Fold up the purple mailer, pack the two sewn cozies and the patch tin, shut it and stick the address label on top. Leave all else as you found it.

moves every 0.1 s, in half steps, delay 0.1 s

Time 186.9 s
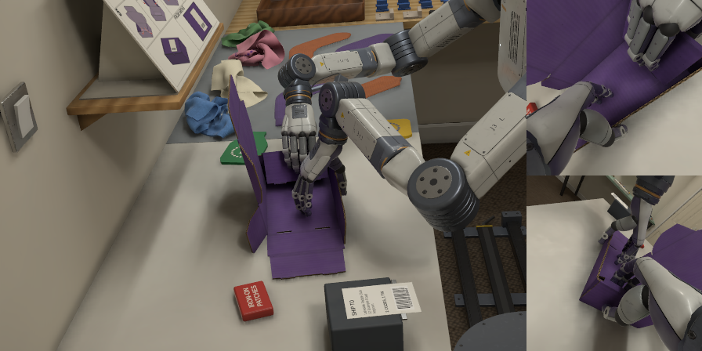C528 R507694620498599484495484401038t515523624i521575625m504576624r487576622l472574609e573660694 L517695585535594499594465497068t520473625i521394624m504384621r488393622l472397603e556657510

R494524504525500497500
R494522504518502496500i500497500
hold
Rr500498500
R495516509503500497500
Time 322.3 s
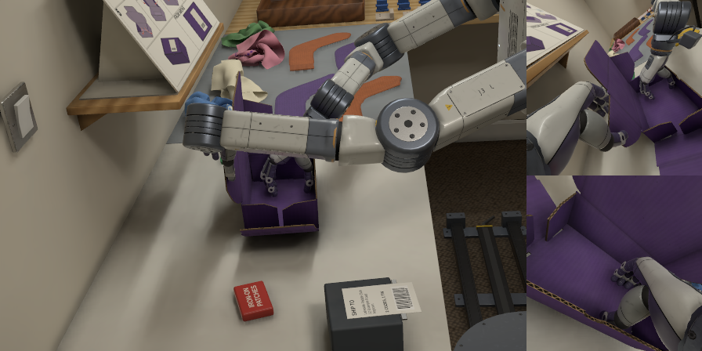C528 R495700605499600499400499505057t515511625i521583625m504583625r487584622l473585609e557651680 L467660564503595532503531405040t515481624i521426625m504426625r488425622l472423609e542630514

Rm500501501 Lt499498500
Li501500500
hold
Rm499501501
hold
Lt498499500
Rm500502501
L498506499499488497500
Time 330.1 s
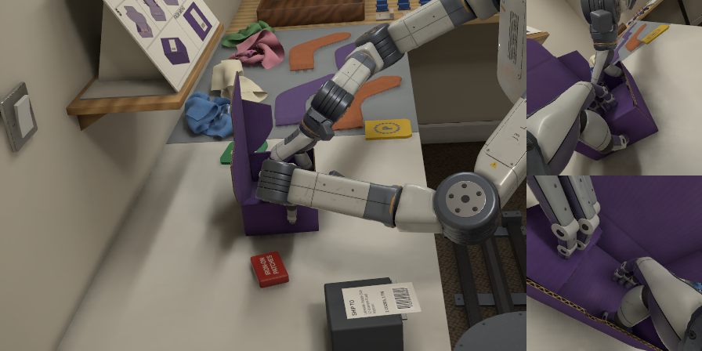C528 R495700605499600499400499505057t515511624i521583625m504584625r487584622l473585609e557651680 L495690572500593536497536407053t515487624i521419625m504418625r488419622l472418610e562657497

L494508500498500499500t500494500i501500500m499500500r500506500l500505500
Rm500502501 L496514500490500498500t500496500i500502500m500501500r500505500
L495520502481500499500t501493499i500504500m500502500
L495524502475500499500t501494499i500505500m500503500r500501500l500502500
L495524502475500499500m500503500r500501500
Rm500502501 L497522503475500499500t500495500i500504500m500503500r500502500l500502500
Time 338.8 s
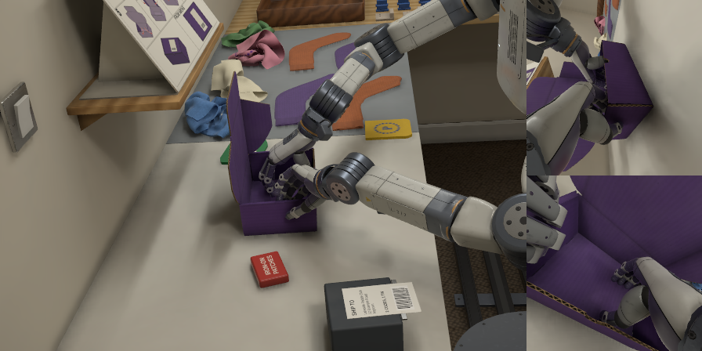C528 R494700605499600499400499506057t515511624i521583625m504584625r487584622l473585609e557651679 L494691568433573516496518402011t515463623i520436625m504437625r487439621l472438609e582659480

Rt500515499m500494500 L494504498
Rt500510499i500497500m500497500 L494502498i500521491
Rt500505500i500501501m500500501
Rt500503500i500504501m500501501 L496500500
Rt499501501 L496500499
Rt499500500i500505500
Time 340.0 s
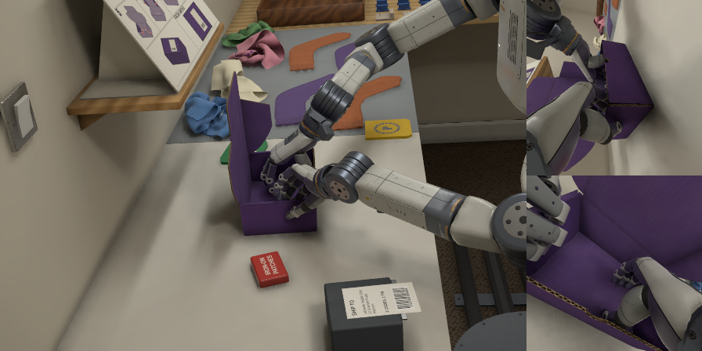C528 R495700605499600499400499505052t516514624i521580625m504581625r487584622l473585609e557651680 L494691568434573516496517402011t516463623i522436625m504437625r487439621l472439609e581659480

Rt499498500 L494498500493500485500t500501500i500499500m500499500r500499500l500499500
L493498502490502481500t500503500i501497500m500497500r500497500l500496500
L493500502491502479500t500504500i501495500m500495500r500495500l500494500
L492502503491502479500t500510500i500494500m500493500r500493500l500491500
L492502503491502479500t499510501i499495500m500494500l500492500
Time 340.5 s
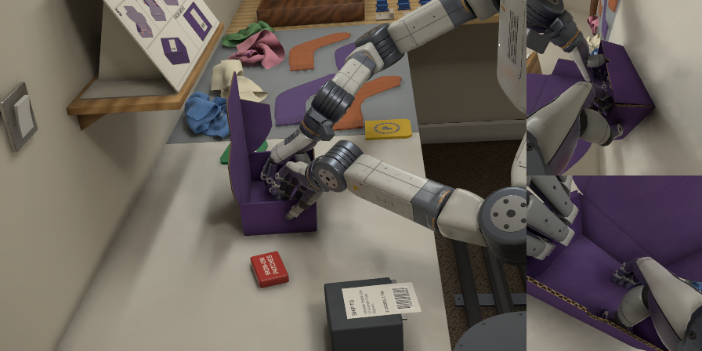C528 R495700605499600499400499505052t516513624i521580626m504581625r487584622l473585609e557651680 L494690568444582512496512401020t516467623i522431625m504433625r488435621l472435609e577657482

L492508503492502476500t499507501i499496500m500498500l500495500
L491514501493502472500i499498499m500502500
L491516501497500469500
L491516501497500469500i499501500
L493518502495500468500i500502500
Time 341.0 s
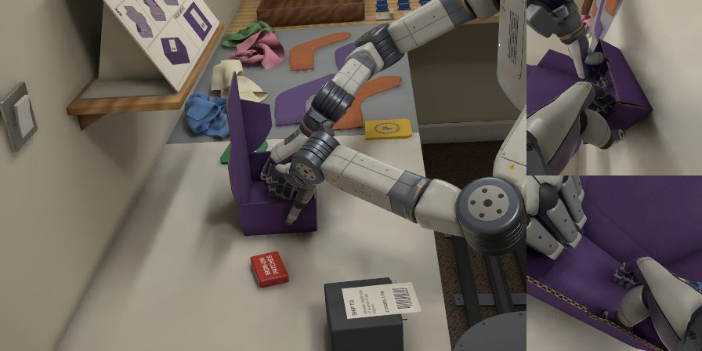C528 R495700605499600499400499505052t516513624i521580626m504581625r487584622l473585609e557651680 L494692568464593508497508400033t515476624i521426625m504430625r488431621l472429609e569655487

L493520502495502468500i500505501
L493518502495502468500m500502500
L492518499496500471500
L491518501496500471500i500502500m500502500
L491518501496500471500m500502500
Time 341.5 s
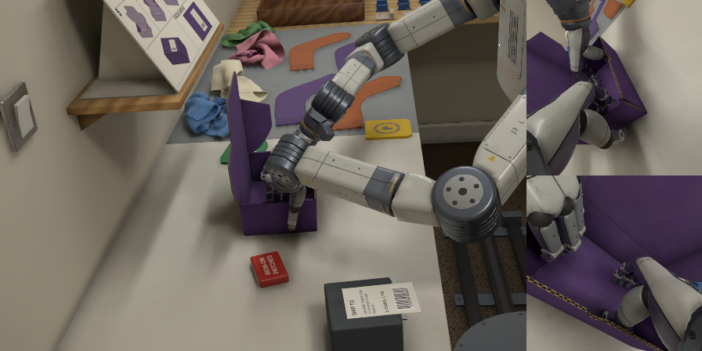C528 R495700605498600499400499505052t516513624i521580626m504581625r487584622l473585609e557651680 L494696568489599505498505400031t515476624i521430626m504430625r487430621l472429609e562653495

Li500502499
L496510499497500490500m500503500
L497508497
L497508497498500499500i500502500r500501501
hold
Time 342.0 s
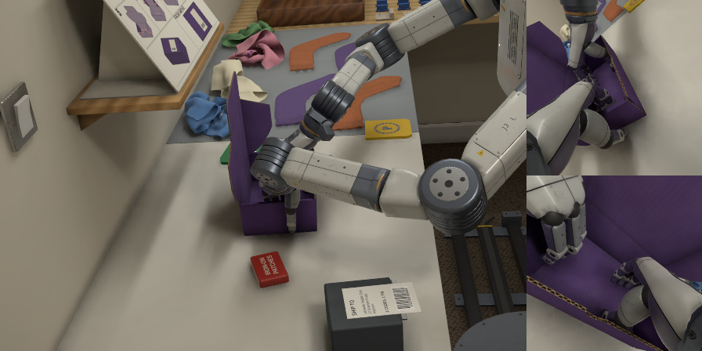C528 R495700605498600499400499505052t516513624i521580626m504581625r487584622l473585609e557651680 L494697569500600504498504400030t515476624i521431625m504431626r487430621l472429609e557652500

hold
L496508494503500499500t500495500i500499500m500501500r500500499l500505500
L497508492507500498500r500500499
L497506492511500500500t500495500l500505500
L497504492513498500500t500495500l500506500
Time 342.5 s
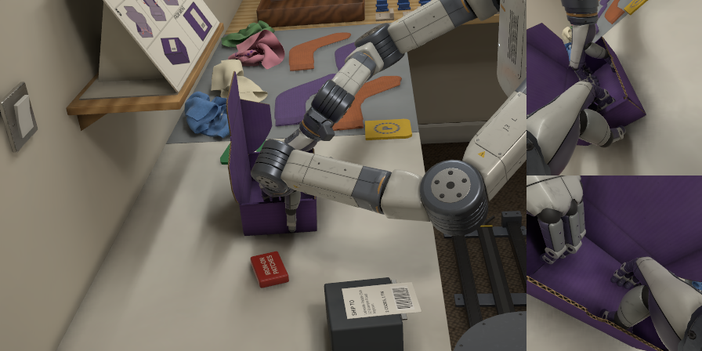C528 R495700605498600499400499505052t516513624i521580626m504581625r487584622l473585609e557651680 L494697569500600508497508400027t515471624i521429625m504430626r487429622l472433610e559653499

L495502492515498499500t500496500l500501500
L495500492515500499500t500496500m500502499
L495500492513500499500t501494498i500504499m500504498
L494498493511498500500t502479492i500512497m500508497r500503499l501504499
L496496494508498501500t504467484i499520494m501513496r500505499l501505499
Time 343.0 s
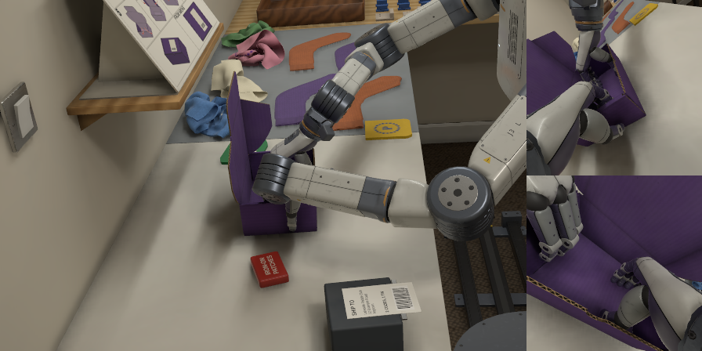C528 R495700605498600499400499505053t516513624i521580626m504581625r487584622l473585609e557651680 L494697568501598519497519402021t515466624i521431625m504430626r487429622l472431610e561655498

L496494494508498501500t505464481i499522493m501514495r501506499l501506499
Lr501506499
Lt505466482r501506499
Lt505467482m500509497r500505499l500505499
Lt504467483r500504499l500505499
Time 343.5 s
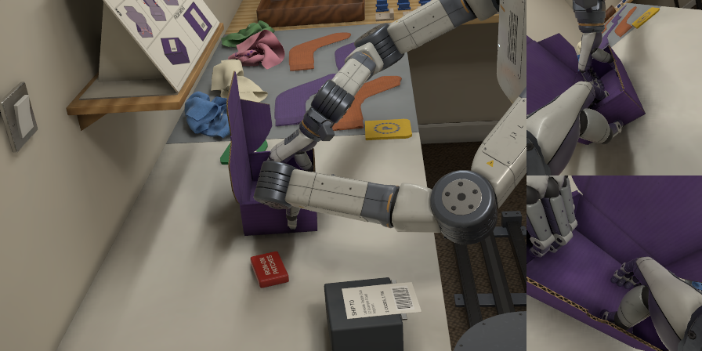C528 R495700605498600499400498505053t515513624i520580626m504581625r487584622l473585609e557651680 L494697567501598522498522403004t516459622i520440623m504439623r488436620l472435609e562656497

Lt504469483i500513495m500506498l500503500
Lm500507498r500502500l501503500
L493494506497500501500t505468482i500514495m500508497
L495498507493498502500l501504499
L495502507487498501500r500503499
L497506507483498500500t504467482
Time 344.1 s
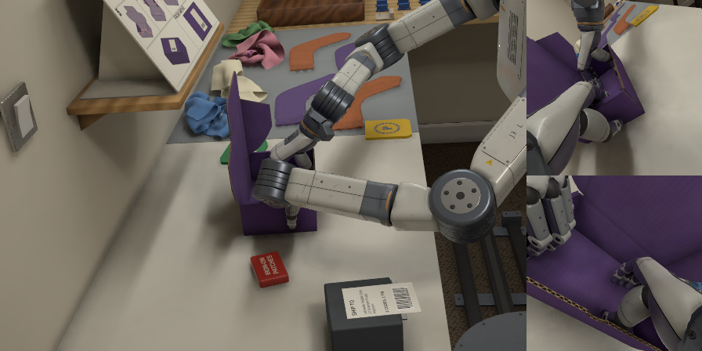C528 R495700605498600499400498505053t515513624i520580626m504581625r487584622l473585609e557651680 L494697567501598520497520402004t516459622i521441623m504440623r488437621l473436609e561655498

L497508507481500499500m501508497r500503499
L495510507483500500500l500502500
L495514507485500501500
L497516507487498500500
L498516506490498498500e493492502
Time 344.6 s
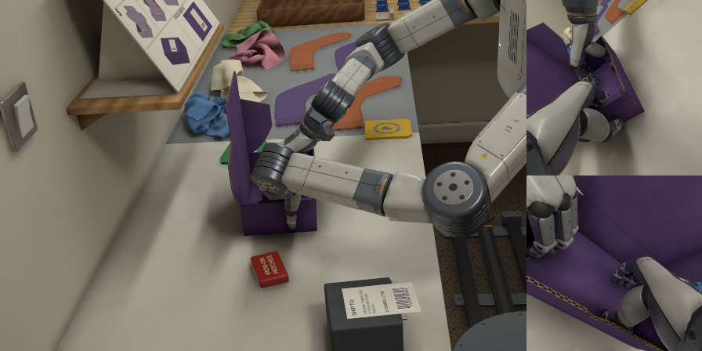C528 R495700605498600499400498505053t515513624i520580626m504582625r487584622l473585609e557651680 L494697567500600506497506400003t516459623i521441623m505440623r488438620l473437609e558653499

hold
L497516503498500499500
hold
hold
L499510504501498509500t502475488i499510497m500506498l500502500
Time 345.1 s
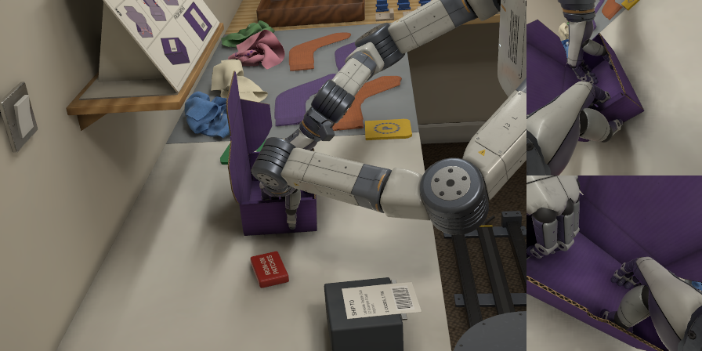C528 R495700605498600499400499505053t515513624i520580626m504582625r487584622l473585609e557651680 L494697567499600503498503400003t516459623i521441623m505440623r488438620l473437609e558651499

L501504503504498518500t501491497i500503499m500502499r500501500l500501500
L501498503508498524500t500501500i500499500m500499500r500499500l500499500
L501492503510498525500
L500488500509498527500
L501484498507498526500r500501500
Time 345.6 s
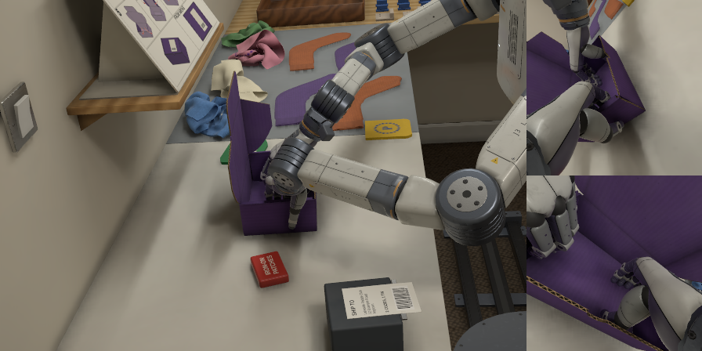C528 R495700605498600499400498505053t515513624i520580626m504582625r487584622l473585609e557651680 L494696568482598507498507400009t516463624i521440623m505439623r488438620l473437609e563654493

L501486498507498526500t500497499r500503500
L501488498509498527500t500496499
L501488498509498527500r500504499
L501488498509498527500
L501488498507498526500t500495498r500504499
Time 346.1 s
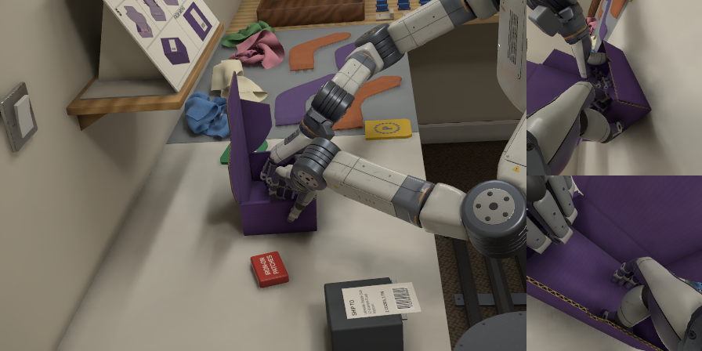C528 R495700605498600499400499505053t515513624i520580626m504582625r487584622l473585609e557651680 L494692567460591513497513401009t516463624i521440623m505438623r488438621l472436609e571656486

L501488498508498524500t500494498r500505499
L498490499507498515500r501505498
Lt500494498r501506498
Lm500501500r501507497
L497500501500500500500t500493497
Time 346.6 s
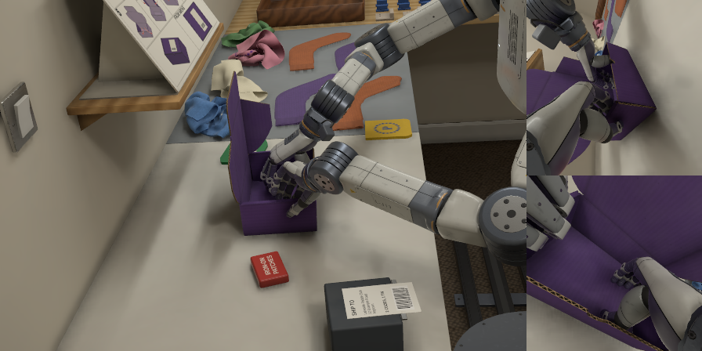C528 R495700605498600499400498505053t515513624i520580626m504582625r487584622l473585609e557651680 L494690567448584517496517402008t516462623i521440623m505439624r488438621l473436609e577657482

Lm500502499r500508497
Lt499502501i500499502m499497502r500501500l500505500
L496502499t499504501r499500500
Li500500502r500499500l500505500
Li500504500l500505500
Li500505500l500505500
Li500506500l500505500
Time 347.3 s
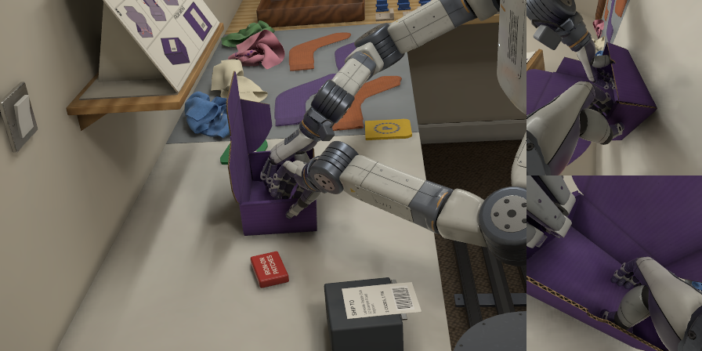C528 R495700605498600499400498505053t516513624i520580626m504582625r487584622l473585609e557651680 L494689567447583517496517402013t515466624i521440626m504436626r487436622l472443609e577657482

Lt500496499i500503499m500502499l500498500
Lt501486496i499507497m500505499r500502499
Lt502478491i499511494m500507497r500503499
Lt503479491i499513494
Lt503480492i499514495m500505498r500504499l500501500
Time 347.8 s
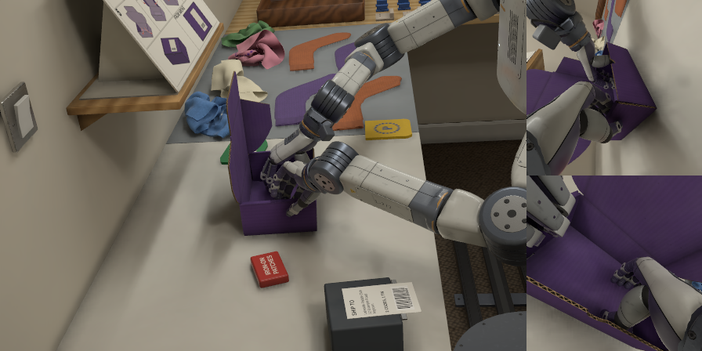C528 R495700605498600499400498505053t516513624i520580626m504582625r487584622l473585609e557651680 L494689567447583517496517402005t515460623i520442625m504439624r487437621l473443609e577657482

L497502501l500501500
hold
Lm501505498r501504499
Li500514494
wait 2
L497508501501500498500
L497514501500500496500
L497518501498502493500
L497522501499502491500
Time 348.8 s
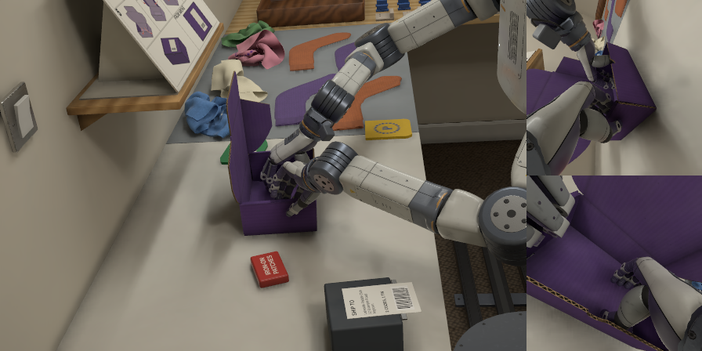C528 R495700605498600499400498505053t516513624i520580626m504582625r487584622l473585609e557651680 L494690567449584517496517402004t515461623i521443625m504440624r488437621l473443609e576657483

L498526499500502489500
L500528500500500489500
L500532500498502489500
L500534500498502489500
hold
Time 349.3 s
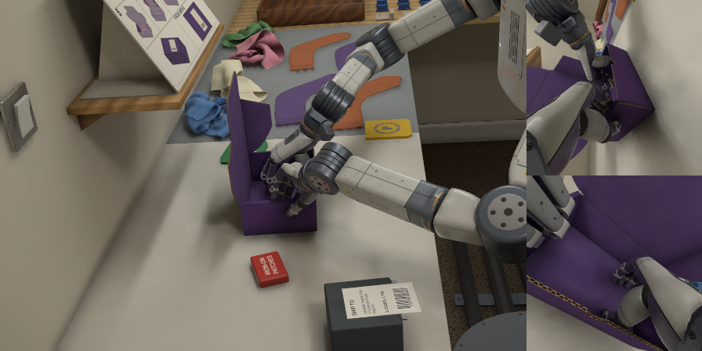C528 R495700605498600499400499505053t516514624i520580626m504582625r487584622l473585609e557651680 L494690567453586518496518402004t512460622i521442625m504439624r488437621l473443609e575657483

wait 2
L497522501t503490497i500507498m500503499r500502500
L495510502t501500500i500501500m500501500r500501500
L494502504491502495500t500502500i500498500m500498500r500498500l500498500
L492494503487502495500t500504500i500496500m500496500r500496500l500495500
L492488505485500490500t501510500i500490499m500490500r500491500l500487500
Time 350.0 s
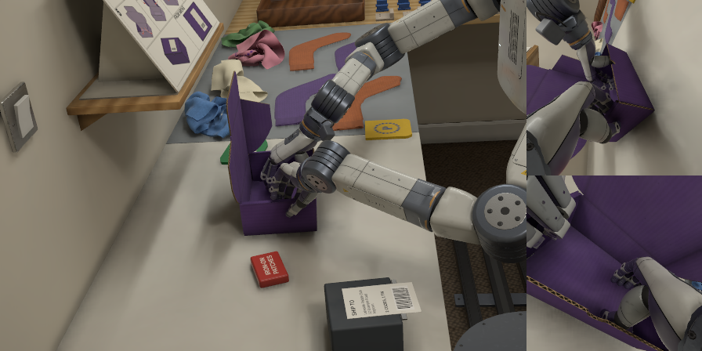C528 R495700605498600499400499505053t516513624i520580626m504582625r487584622l473585609e557651680 L495690567455588516496516401007t512462623i521441626m504439625r488437622l473443609e574656484

L490486505484500485500t502513501i500490500m500493501r500495500l500489500
L490492503490500488500t503511501i500494500m500497500l500492500
Lt502506501l500496500
Lm500501500
hold
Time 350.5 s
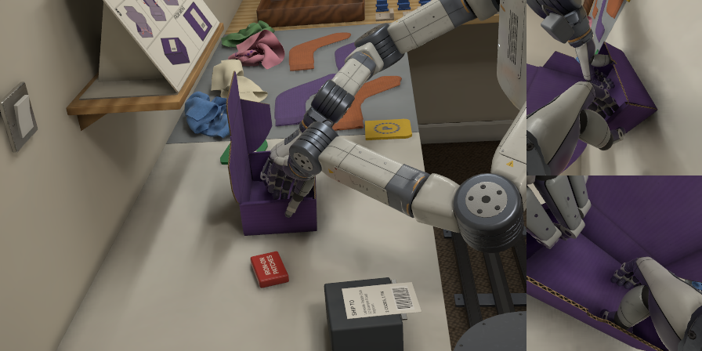C528 R495700605498600499400498505053t516513624i520580626m504582625r487584622l473585609e557651680 L494688568463592508496507400029t514475624i521431625m504431625r488430622l473430609e568653487

hold
L492490503495502479500
L488476504490502458500
L483466504488502446500
L487468500487502448500
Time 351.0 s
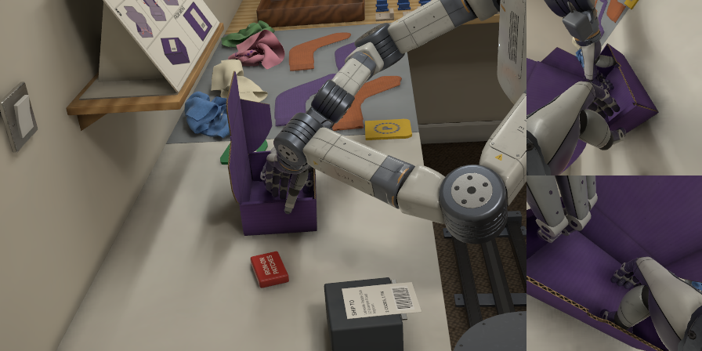C528 R495700605498600499400499505053t516513624i520580626m504582625r487584622l473585609e557651680 L493685568479598504496504400029t514476624i521431625m504432625r488430622l473429610e563650490

L500472483492500465500
L509480469496500483500
L509492471
L500500487501500498500
hold
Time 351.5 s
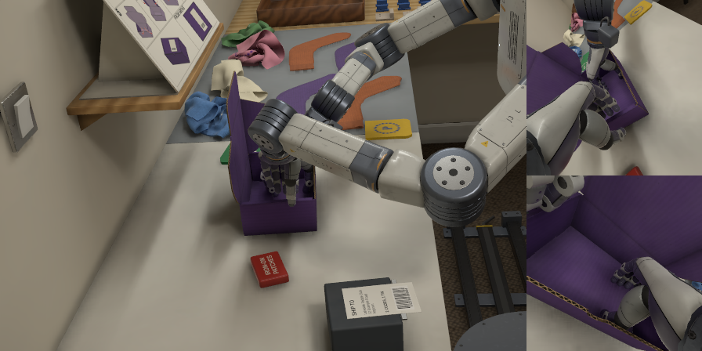C528 R495700605498600499400498505053t515513624i520580626m504582625r487584622l473585609e557651680 L495679563499600500496500400029t514476624i521431625m504432625r488430622l473429610e556645494

hold
hold
L496510500
L496518500
L496526500
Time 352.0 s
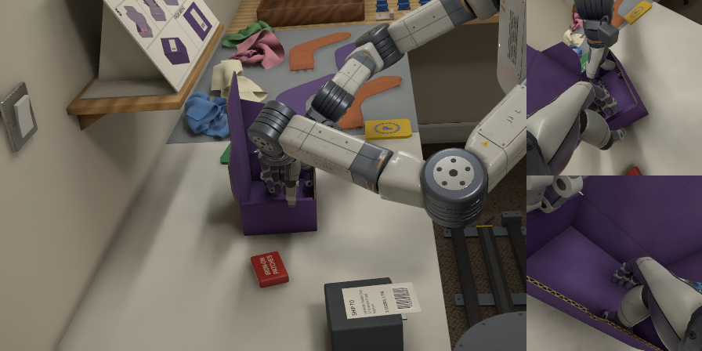C528 R495700605498600499400498505053t516513624i520580626m504582625r487584622l473585609e557651680 L495680563500600500496500400029t514476624i521431625m504431625r488430622l473429610e556645494

L496526500
L496524500
L496528499m500498501
L497532497m499497502
L495534496i500497501m499496503e503502499
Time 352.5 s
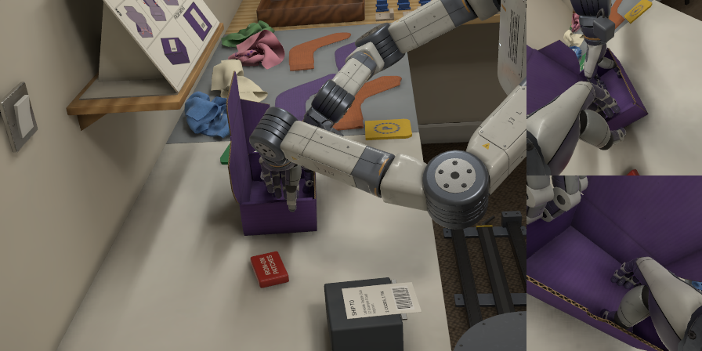C528 R495700605498600499400499505053t516514624i521581626m504582625r487584622l473585609e557651680 L495682564499600502496502400027t514476624i521433625m504434623r488430622l473429610e557646495

Lm499495504
hold
Li500496501m499494505
Lm499493506
Li500499500m499491506
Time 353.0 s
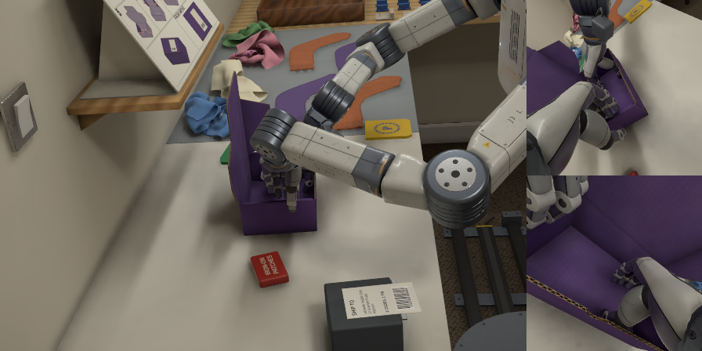C528 R495700605498600499400499505053t516514624i521581626m504583625r487584622l473585609e557651679 L495683564499600502496502400028t514476624i521430626m504435622r488430622l473429610e557646494

L495518492i500501500m499490507
L495498492m499489507
L498478482499490497500m499489507
L505462463506474500500i500501500
L514452441515458501500m500501499
L519452426518450503500m501506496
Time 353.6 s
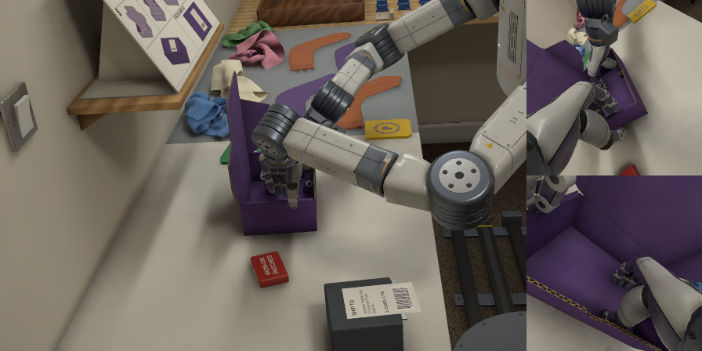C528 R495700605498600499400499505053t516513624i520580626m504581625r487584622l473585609e557651680 L496678561499600503503503400033t514476624i521431626m503424630r488430622l473429610e559645490

L518460430518452503500m501507496
L513470443516460502500
L508482462513472500500
L502494484
L497500497
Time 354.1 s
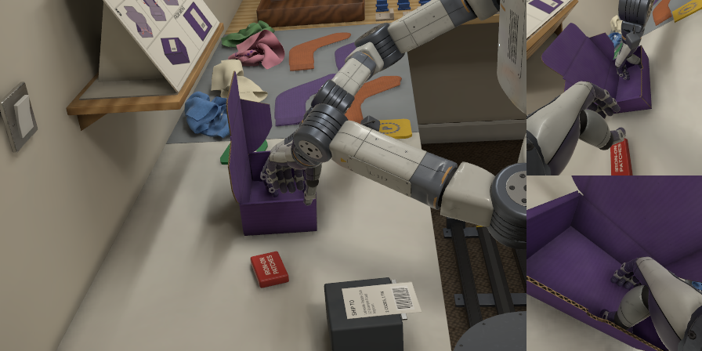C528 R495700605498600499400499505053t516513624i520580626m504582625r487584622l473585609e557651680 L501669546493599516538517409030t514476624i521431626m504431626r488430622l473429610e577642472

hold
hold
Lt505498501i500496500m500499500
Lt528486498i501481501m500488503r500495501l499499500
Lt547466486i503454492m500466503r498476502l496489499
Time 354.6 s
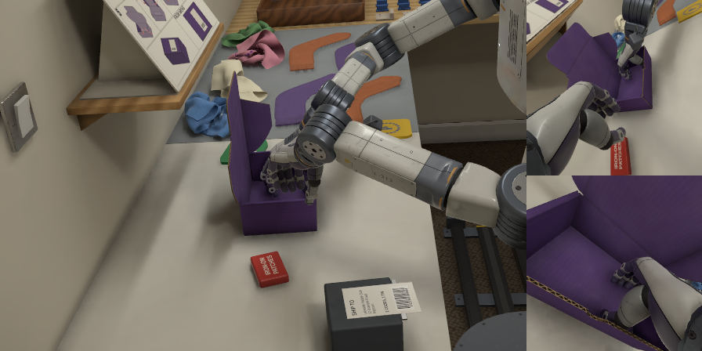C528 R495700605498600499400499505053t516513624i520580626m504582625r487584622l473585609e557651680 L501668546493598516540518410030t517475624i521429626m504430626r488430622l473429610e577642472

Lt548448469i505437478m500435491r496447492l493476496
Lt523440457i504449474m500436480r495436478l490461485
Lt496450461i503471479m500456479r497454478l492462479
Lt487470476i501489489m500481486r499479486l495476484
Lt491487490i501494494m500490491r500491492l498491493
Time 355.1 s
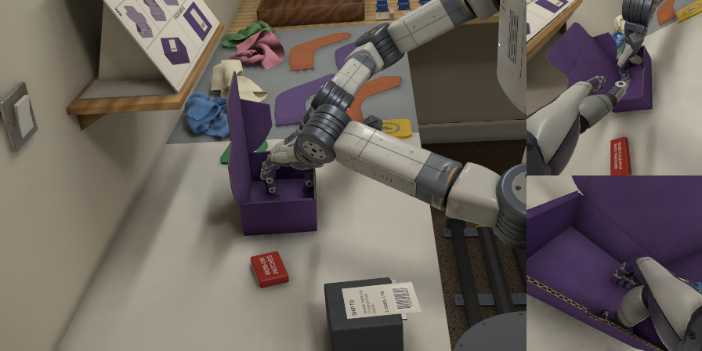C528 R495700605498600499400499505053t516513624i520580626m504582625r487584622l473585609e557651680 L501668546493598516539518410031t564404579i526361601m504355610r483362604l462386594e577642472

Lt496496497m501493493r500495494l499494494
L493504497505496493500t496498500r500496496
L489502494513488482500
L483500489525480467500t498499500
L478498485537474454500
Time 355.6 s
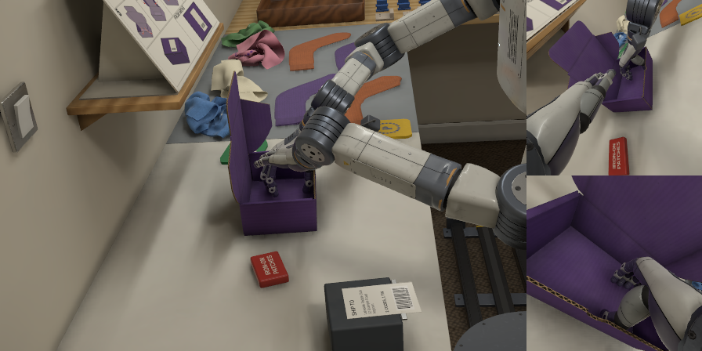C528 R495700605498600499400499505053t516513624i520580626m504582625r487584622l473585609e557651680 L500668545499598522545520413029t555396574i527356597m505347602r483355597l460377585e577643473

L476498485544470446500
L477498487545468442500e496514509
L477500487545468442500e499514508
L477500487545468442500
L479500488546468445500
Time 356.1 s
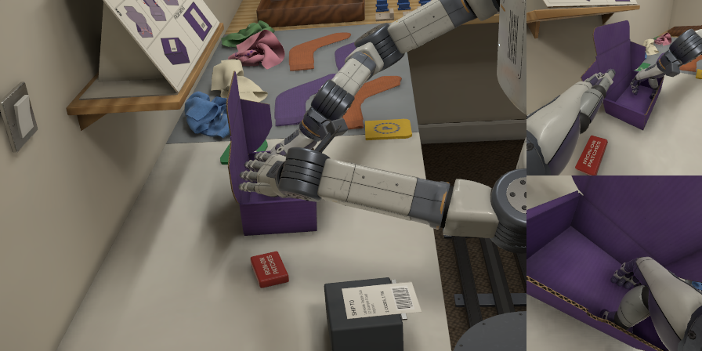C528 R495700605498600499400499505053t516513624i520580626m504582625r487584622l473585609e557651680 L497666543530575560575520437029t556396574i527356597m505347602r483355598l460377585e576647475

L478502490547466443500
L478502490545466442500
L478504492545468442500
L478502492541472449500
L479504494535476458500
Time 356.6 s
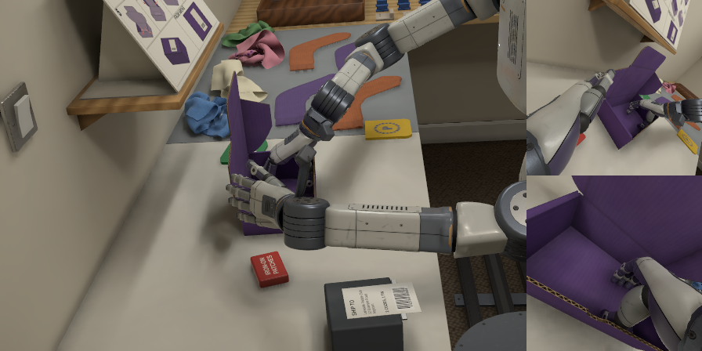C528 R495700605498600499400498505053t516513624i520580626m504582625r487584622l473585609e557651680 L492664541534527590594498466029t556396574i527356597m505347602r483355598l460377585e580654477

L484502496523484472500
L490504498510492485500
hold
hold
L497504501500500500500
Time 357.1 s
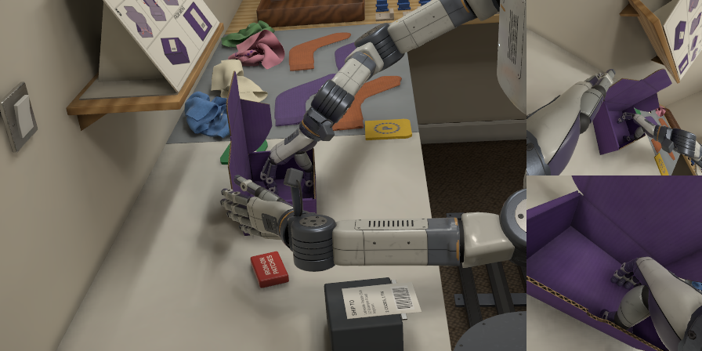C528 R495700605498600499400499505053t516513624i520580626m504582625r487584622l473585609e557651680 L490663541528509596595486474029t556396574i527356597m505347602r483355598l460377585e581655477

hold
hold
L481502521
L469502542
L462502554e463502529
L468504552e469500525
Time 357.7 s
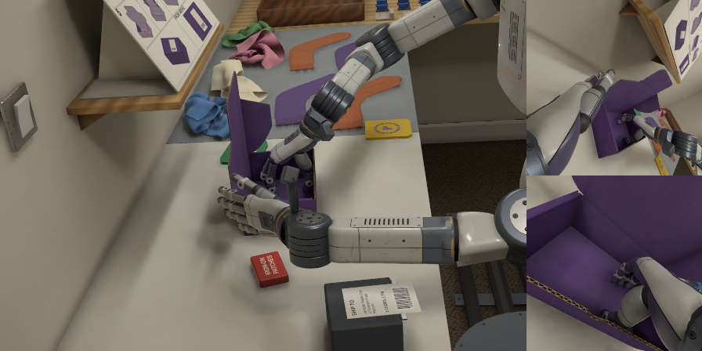C528 R495700605498600499400499505053t516513624i520580626m504582625r487584622l473585609e557651680 L488663544528509596595486474029t556396574i527356597m505347602r483355598l460377585e578656480

L498504540
L532504529
L552504522
L554502522
L550502527i500500499
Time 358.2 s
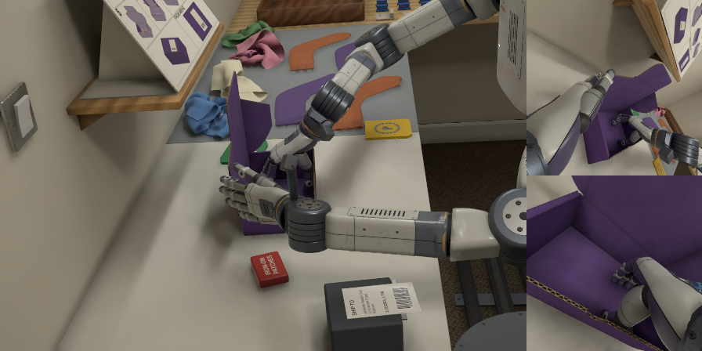C528 R495700605498600499400499505053t516513624i520580626m504582625r487584622l473585609e557651680 L491663554528510596595486474029t556396574i527356597m505347602r483355598l460377585e579657480

L547502533i500501501
L542504542i500501501
L534504547r500499499
L519504556
L506502562m499501500r500501500e484504513
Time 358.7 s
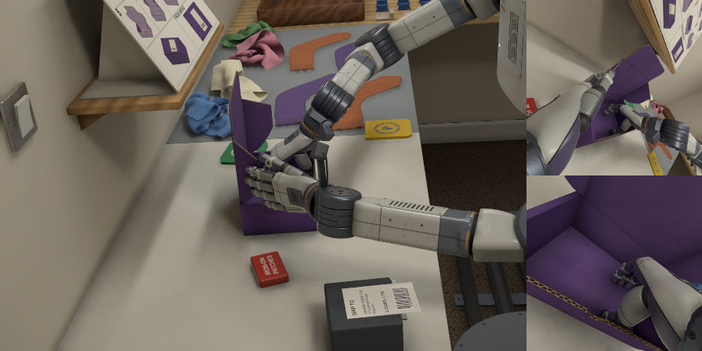C528 R495700605498600499400499505053t515513624i520580626m504582625r487584622l473585609e557651680 L503663563527510596596486475030t556396574i527356596m505345600r482354596l460377585e587658476

L491502565i500501502r500502501e470504523
L477504562i500501501m499502503r500501501
L461504554i500501500m500502502
L455504545
L464502527i500501500m500503503
